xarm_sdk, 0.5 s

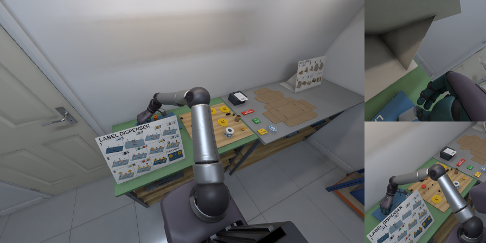R 607 169 98, 3 21 -98, -31 93 19, 3, tips 15 38 124, 23 56 125, 6 56 125, -10 40 66, -21 39 60. Base. Camera 16 124 763, 62 -25 -75, -37 -93 0
arm.set_servo_cartesian([607.2, 168.8, 98.4, 169.0, 5.6, -162.9])
arm.set_gripper_position(26)
arm.move_thumb(15.0, 38.5, 123.8)
arm.move_index(23.3, 56.3, 124.9)
arm.move_middle(6.0, 56.5, 125.0)
arm.move_ring(-9.9, 40.0, 65.7)
arm.move_little(-21.4, 39.1, 59.6)
base.move(0.0, 0.0, 0.0)

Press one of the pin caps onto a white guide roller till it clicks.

arm.set_servo_cartesian([607.5, 169.2, 94.3, 169.0, 5.5, -162.9])
arm.set_gripper_position(21)
arm.move_thumb(14.5, 38.7, 123.5)
arm.move_index(23.2, 56.6, 124.8)
arm.move_middle(6.0, 56.4, 124.9)
arm.move_ring(-10.0, 40.1, 65.7)
arm.move_little(-20.9, 39.0, 59.1)
